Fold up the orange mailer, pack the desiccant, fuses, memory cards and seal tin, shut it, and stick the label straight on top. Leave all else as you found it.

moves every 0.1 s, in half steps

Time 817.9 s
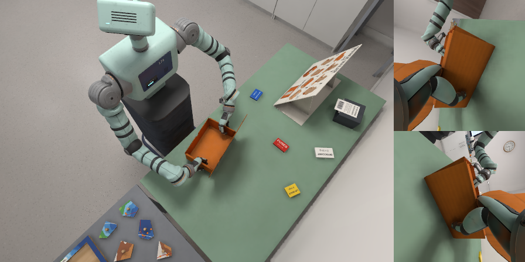C565 R496780327546589493547482587005t512531603i518549604m504549605e409758348 L527780377525588460560518578006t510469602i518450603m504450604e526748483

L500522497t504492498i500502500m500501500
L500524497t504494499i500501500
L500524497t504494499i499500500
Lt503495499i500499500m500499500
hold
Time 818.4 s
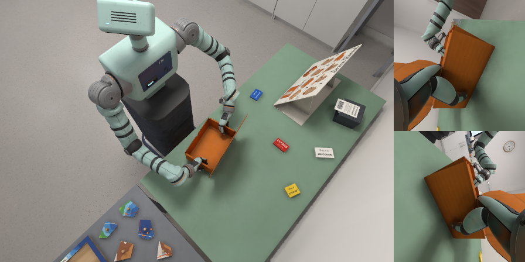C565 R495780327546589493547482587005t512531603i518549604m504549605e409758348 L527780377524589460560519578009t511471603i517450603m504450604e526748483

Li500499500
Lt503492498i500501500m500501500
Lt504483493i500507497m500504498
Lt505477490i500511496m500506498
Rm500497499 Lm500505498
Rt504515495 Lt505475489i499511496m500507498
hold
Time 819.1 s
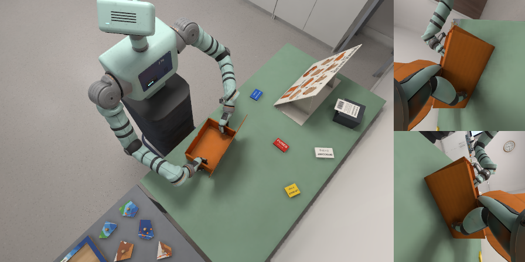C565 R495780327546589493547482587005t512531603i518550604m504549605e409758348 L527780377524589461559519578006t511470603i518452603m503452603e526748483

Rm500496498
hold
Rt504514494 Lm501506497
Rt504518493i499497499m500495498 Lt504481492i500508497m501504498
Rt505526486i499491496m500492496 L500512497t501493498i500503499m500502499
Rt506527486i499490496 L499504499t500501500i500499500m499500500
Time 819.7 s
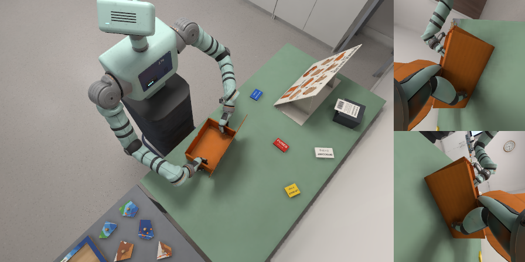C565 R495780327546589493547482587004t512532603i517549603m504549605e409758348 L527780377524589461559518578005t511470603i517453603m504452604e526748483

Rt506529485i500489496m500490496 L499502499t500501500i500499500m499499500
L499500499t500501500i500498500m500498500
L499498499t500502500i500498500m500497500
L499494499t500506500i500493500m500492500
L496478502t501514501i500485502m500487501
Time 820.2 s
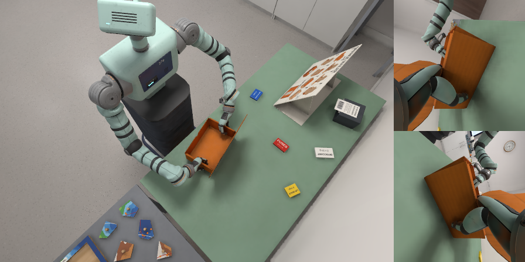C565 R496780327546589493547482587003t512532603i518548604m502548605e409758348 L527780377525588460560519578014t511474603i517448604m503448604e526748483

L492460503500500500500t502518501i501477501m500480501
L485442508509498505500t502519501i501471500m500480501
L478430515516496512500t501517500i501472497m500482500e531474490
R500506503 L477430525521492516500i501480497
R500502503500500500500 L480434531522486520500i500498500
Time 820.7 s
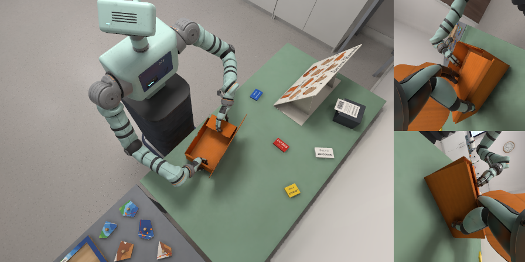C565 R496780327546588494546482587003t512533603i518549604m502549605e409758348 L523764381519593470556515581070t513498605i518410603m503422605e533742482

R499500501 L493442537521480522500i500509502
R496500499499502499500t505527485i499489495m502489494 L506454544518474519500t500501500i500511502
R493500493499504499500 L519470547512468514500i500507501
R486500485499504499500 L532482548508466510500
R477500474500506497500 L542492546506466508500e493482550
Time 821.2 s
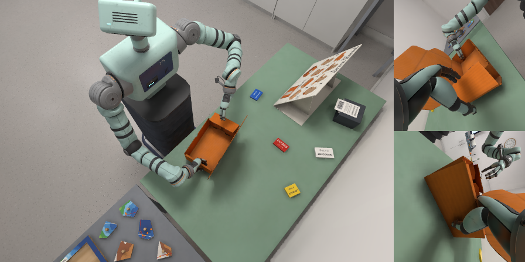C565 R494780325545589492549483586003t512533603i517549604m505549605e407758348 L526754393510599486531510595068t512501604i518420605m503420605e539731490

R471500466501510499500 L548496546505464507500e486486552
R465500461500512500500 L550500546503464506500
R461500454499514499500e479502497 L550500546502464504500
R458500448499516499500e479502497 L550500546502462504500
R455500446500516500500e475498491 L550500546503462503500
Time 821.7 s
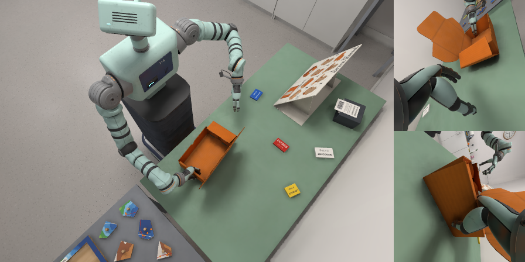C565 R485780313544589486559483579003t513533603i517550604m505550605e401758346 L540754406507599492496509600068t512501604i518420605m503420605e535726504

R452500443501518499500e474496490 L550500546503464503500
R450500442501518499500e475496491 L550500546502464504500
R452500443500518500500 L552500547502464504500
R453500444499518499500t503526486m499487494 L552500547503464503500
R455500446499518499500 L550500546503462503500
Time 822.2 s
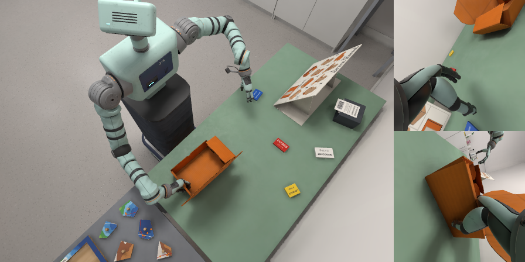C565 R473780299542589480570482569003t513534603i517550604m505549605e394756343 L554754418505600495465506593068t512501604i518420605m503420605e530721514

R458500448500516500500 L550500546503462503500e487496518
R462500455500514500500 L550500546503464503500e488496513
R468498461499514499500 L550500546502464504500e491496510
R473500467499512499500 L552502547502464504500
R479500476500508500500t502520491i500492497m501491496 L550512546503464503500
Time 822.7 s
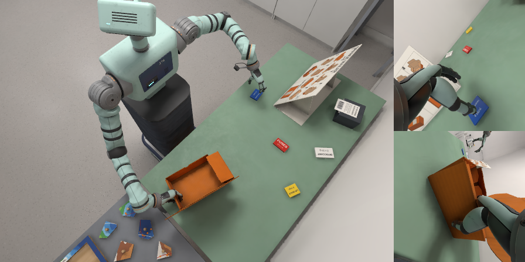C565 R462780285539589474580482558003t513534603i517550604m503549605e390755341 L570755432502600498432502573068t512501604i518420605m503420605e527720518

R485498484499506501500t502520490i500491496m501491495 L540538536503470503500
R491500489t502523489i500489496m501490495 L527560524501480501500
R494500495499502499500t501518492i500493498m501492496 L511544512501490501500
Rt501519491i500492497m501491495 L502514504
Rt502522489i500490496m501490495 L497500500501500499500
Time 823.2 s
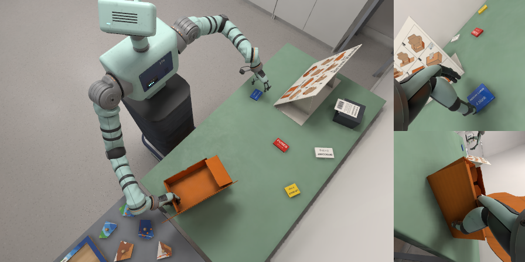C565 R460780283537589473582483555004t513533603i517550604m504549605e389754340 L577765438499600500420499561068t512501604i518420605m503420605e525724518

Rt502525487i500488495m500489494
Rt503526486m500488494
Rt503527486i499487495m501487494
hold
R499500501499498499500 L488486481499504499500t500494500i500506500m501505500
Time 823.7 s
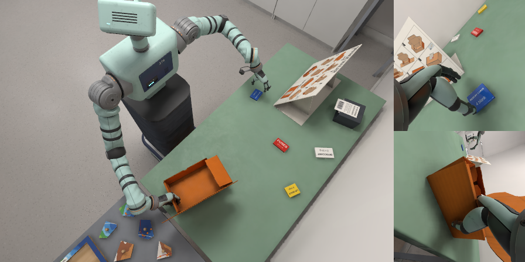C565 R460780283537589473582483555003t513533603i518550604m505549605e389754340 L577765438500600500421500561068t512501604i518420605m503420605e525724518

R499500504499496499500 L468468449494508497500
R500500506500492500500 L454466432490516496500i500506500m500505500
R502500507500488500500 L450482436484526494500t500499500i500501500m500501500
R503500511499484501500 L450492444483530492500t500492500i500506500m500503500e485532489
R504500514499480501500 L454496450483532492500t500498500i500502500e484532491
